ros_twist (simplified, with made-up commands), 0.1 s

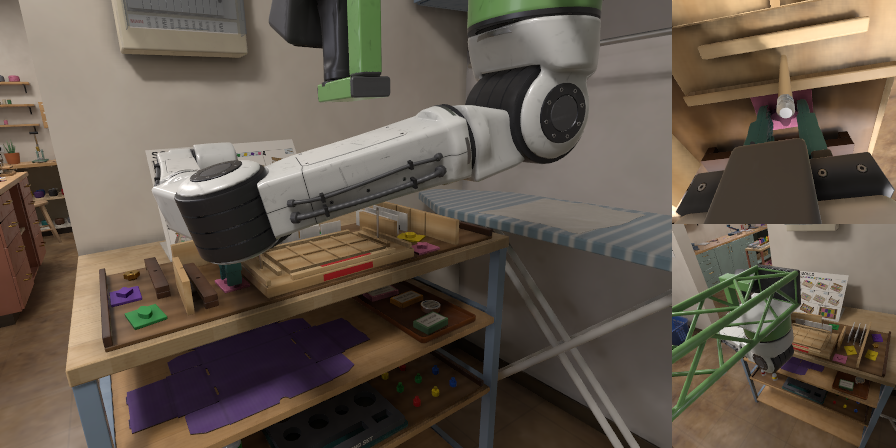R 727 320 868, 0 0 -100, -99 -14 0, 31. Base. Camera -27 427 1162, 88 -40 -26, -43 -90 -5

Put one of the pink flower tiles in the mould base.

twist: {linear: {x: 0.001, y: 0.001, z: 0.123}, angular: {x: 0.00, y: 0.00, z: 0.00}}
gripper: {position: 0.017}
cmd_vel: {linear: {x: 0.000, y: 0.000}, angular: {z: 0.00}}
